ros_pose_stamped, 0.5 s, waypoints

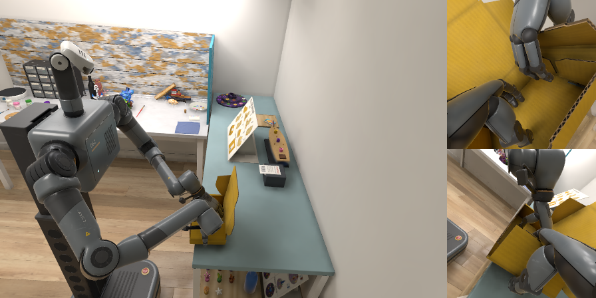R 528 -87 918, 0 -4 -100, -3 100 -4, 54, tips 17 11 123, 27 82 124, 6 82 125, -16 82 121. L 529 38 878, 1 -1 -100, -98 21 -1, 58, tips 15 -11 123, 27 -85 125, 6 -84 124, -16 -87 121. Base. Camera 576 -792 1838, -1 83 -56, 100 5 7
right_pose: {position: {x: 0.5278, y: -0.0871, z: 0.9182}, orientation: {x: -0.014, y: 1.000, z: -0.022, w: 0.001}}
right_gripper: {position: 0.0540}
right_thumb: {thumb_x: 0.0170, thumb_y: 0.0113, thumb_z: 0.1234}
right_index: {index_x: 0.0267, index_y: 0.0817, index_z: 0.1244}
right_middle: {middle_x: 0.0056, middle_y: 0.0819, middle_z: 0.1246}
right_ring: {ring_x: -0.0158, ring_y: 0.0823, ring_z: 0.1212}
left_pose: {position: {x: 0.5295, y: 0.0377, z: 0.8785}, orientation: {x: 0.630, y: -0.777, z: 0.006, w: 0.000}}
left_gripper: {position: 0.0575}
left_thumb: {thumb_x: 0.0148, thumb_y: -0.0109, thumb_z: 0.1228}
left_index: {index_x: 0.0271, index_y: -0.0855, index_z: 0.1245}
left_middle: {middle_x: 0.0056, middle_y: -0.0845, middle_z: 0.1242}
left_ring: {ring_x: -0.0161, ring_y: -0.0865, ring_z: 0.1210}
base: {forward: 0.0000, left: 0.0000, turn_left: 0.000}

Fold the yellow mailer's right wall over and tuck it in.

right_pose: {position: {x: 0.5284, y: -0.0947, z: 0.9685}, orientation: {x: -0.001, y: 1.000, z: 0.019, w: 0.003}}
right_gripper: {position: 0.0538}
right_thumb: {thumb_x: 0.0169, thumb_y: 0.0113, thumb_z: 0.1234}
right_index: {index_x: 0.0267, index_y: 0.0819, index_z: 0.1244}
right_middle: {middle_x: 0.0056, middle_y: 0.0815, middle_z: 0.1238}
right_ring: {ring_x: -0.0158, ring_y: 0.0821, ring_z: 0.1212}
left_pose: {position: {x: 0.5275, y: 0.0396, z: 0.8673}, orientation: {x: 0.631, y: -0.776, z: 0.004, w: 0.001}}
left_gripper: {position: 0.0611}
left_thumb: {thumb_x: 0.0164, thumb_y: -0.0084, thumb_z: 0.1235}
left_index: {index_x: 0.0265, index_y: -0.0847, index_z: 0.1247}
left_middle: {middle_x: 0.0056, middle_y: -0.0859, middle_z: 0.1249}
left_ring: {ring_x: -0.0158, ring_y: -0.0867, ring_z: 0.1210}
